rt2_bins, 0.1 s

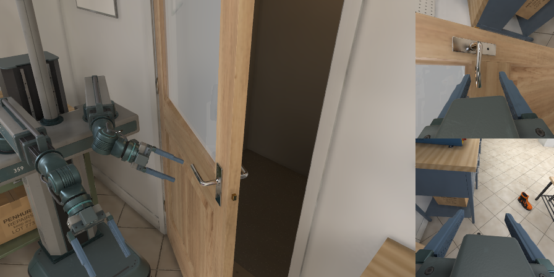R 732 -199 1008, 82 -3 -58, -4 -100 -1, 80. L 583 136 1038, 61 65 -45, -9 -51 -86, 56. Camera 1281 -434 1665, -61 62 -49, 71 70 2

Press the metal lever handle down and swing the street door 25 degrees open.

0 128 128 128 128 128 128 0 128 128 128 128 128 128 77
